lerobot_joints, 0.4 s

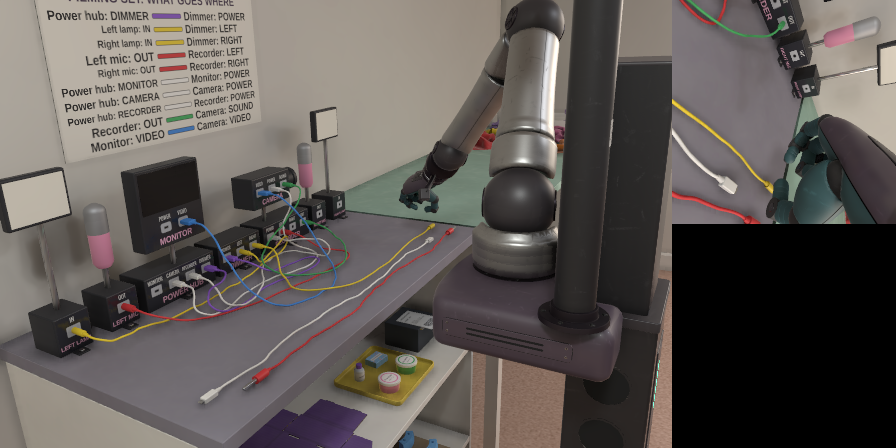R joints 78 40 32 108 9 -11 -77, 426 -434 88, 1 -54 -84, 100 -6 5, 9, tips 18 30 106, 18 65 107, 6 43 74, -10 41 66, -21 39 60. Torso joints 623. Base. Camera -188 905 519, 53 -80 -30, -84 -54 -5
{"j1.pos": 78.1, "j2.pos": 39.5, "j3.pos": 31.9, "j4.pos": 108.0, "j5.pos": 8.7, "j6.pos": -11.0, "j7.pos": -77.3, "grip.pos": 10, "thumb_x.pos": 17.5, "thumb_y.pos": 29.8, "thumb_z.pos": 106.1, "index_x.pos": 17.7, "index_y.pos": 64.8, "index_z.pos": 107.5, "middle_x.pos": 6.2, "middle_y.pos": 43.3, "middle_z.pos": 73.9, "ring_x.pos": -9.7, "ring_y.pos": 40.5, "ring_z.pos": 65.9, "little_x.pos": -20.9, "little_y.pos": 38.8, "little_z.pos": 59.7, "t1.pos": 622.6, "forward.pos": 0.0, "left.pos": 0.0, "turn_left.pos": 0.0}

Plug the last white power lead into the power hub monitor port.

{"j1.pos": 75.0, "j2.pos": 47.6, "j3.pos": 27.1, "j4.pos": 105.6, "j5.pos": 7.7, "j6.pos": -14.3, "j7.pos": -84.5, "grip.pos": 10, "thumb_x.pos": 17.9, "thumb_y.pos": 30.1, "thumb_z.pos": 106.2, "index_x.pos": 17.7, "index_y.pos": 64.9, "index_z.pos": 107.4, "middle_x.pos": 6.6, "middle_y.pos": 43.6, "middle_z.pos": 74.0, "ring_x.pos": -10.0, "ring_y.pos": 40.3, "ring_z.pos": 65.4, "little_x.pos": -20.7, "little_y.pos": 38.8, "little_z.pos": 59.7, "t1.pos": 622.3, "forward.pos": -0.1, "left.pos": 0.0, "turn_left.pos": 0.0}
